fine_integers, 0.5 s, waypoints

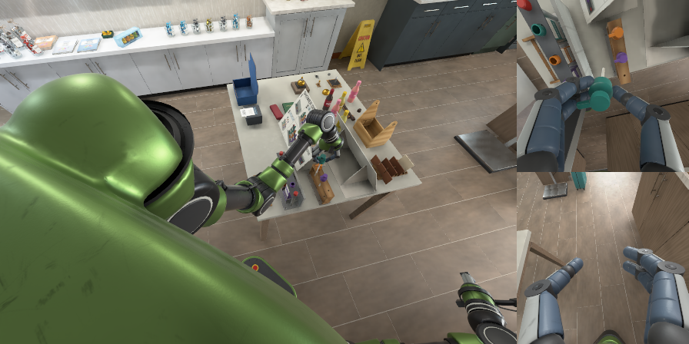R 513 -494 307, 59 -49 -65, -64 -77 0, 57, tips 0 -38 146, 12 37 146, -12 36 146. L 640 141 308, 1 0 -100, 53 -85 1, 23, tips 0 19 143, 12 -21 146, -12 -21 146. Base. Camera 85 44 1008, 39 34 -86, 65 -76 0
51312,-49411,30704,24585,-8967,11414,5722,0,-3771,14564,1152,3673,14645,-1151,3649,14647,64003,14114,30813,30174,8588,131,2278,0,1936,14335,1151,-2053,14558,-1151,-2050,14558,0,0,0

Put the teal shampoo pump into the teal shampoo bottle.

51318,-49375,30712,24575,-8967,11417,5759,0,-3765,14568,1152,3662,14647,-1152,3672,14647,62627,30465,33432,30466,8833,31,778,0,130,13633,1151,-452,13957,-1151,-447,13959,-5,2,0
